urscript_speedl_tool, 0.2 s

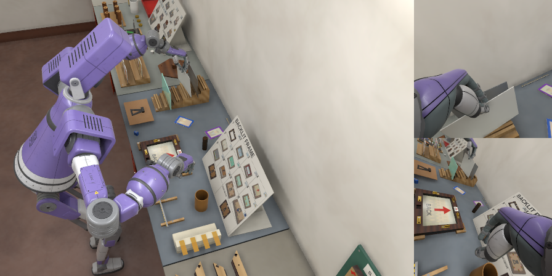R -47 1206 925, 4 100 8, 44 -9 89, 16, tips 15 32 125, 21 62 126, 4 62 125, -13 63 121. L -70 1178 1567, 24 95 -19, -93 17 -32, 0, tips 15 -42 124, 21 -55 125, 5 -53 125, -13 -51 122. Base. Camera 1388, 3 73 68, 100 -4 0

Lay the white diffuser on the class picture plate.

speedl(in_tool([0.000, 0.000, 0.000, 0.00, 0.00, 0.00]), a=5) # right
rq_move(213) # right
set_thumb([0.000, 0.000, 0.000]) # right
set_index([0.000, 0.000, 0.000]) # right
set_middle([0.000, 0.000, 0.000]) # right
set_ring([0.000, 0.000, 0.000]) # right
speedl(in_tool([0.156, 0.014, -0.058, 0.35, -0.26, -0.29]), a=5) # left
rq_move(255) # left
set_thumb([0.000, 0.000, 0.000]) # left
set_index([-0.002, 0.006, 0.002]) # left
set_middle([0.000, 0.000, 0.000]) # left
set_ring([0.000, 0.000, 0.000]) # left
set_base([0.000, 0.000, 0.00])
